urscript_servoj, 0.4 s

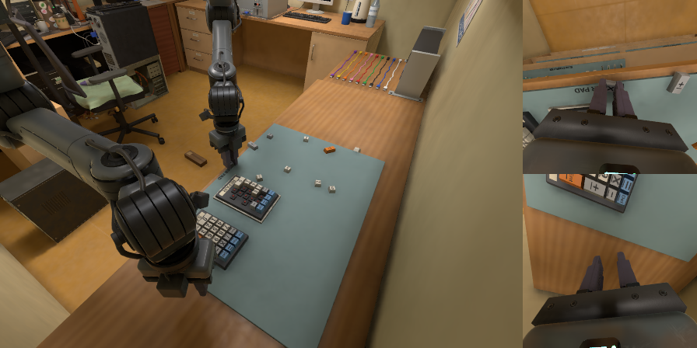R joints -14 2 -1 108 19 -95 43, 348 -270 100, 0 0 -100, 87 49 0, 28. L joints -20 24 -49 108 2 -78 34, 161 84 26, 0 0 -100, 30 95 0, 16. Torso joints 627. Base. Camera 526 -348 537, -35 61 -71, 85 52 2
servoj([-0.2414, 0.0269, -0.0193, 1.8865, 0.3325, -1.6498, 0.7472]) # right
rq_move(179) # right
servoj([-0.3408, 0.4113, -0.8574, 1.8877, 0.0308, -1.3626, 0.5937]) # left
rq_move(211) # left
set_torso([0.627])
set_base([0.000, 0.000, 0.0000])

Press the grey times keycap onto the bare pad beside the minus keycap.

servoj([-0.2404, 0.0271, -0.0182, 1.8863, 0.3323, -1.6503, 0.7466]) # right
servoj([-0.3304, 0.3886, -0.8247, 1.9608, -0.0410, -1.4576, 0.5094]) # left
rq_move(227) # left
set_base([0.000, 0.000, 0.0001])
